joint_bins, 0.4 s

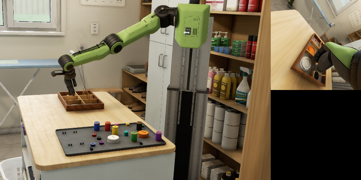R joints 43 44 21 -103 101, 330 -615 101, -17 26 -95, -86 -51 1, 16, tips 15 31 125, 24 62 126, 7 62 125, -10 40 66. Torso joints 867. Base. Camera 2012 103 574, -95 -20 -24, -22 97 5

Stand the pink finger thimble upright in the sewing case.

122 127 143 132 118 76 128 122 128 128 135 128 128 135 128 128 128 128 128 128 128 128
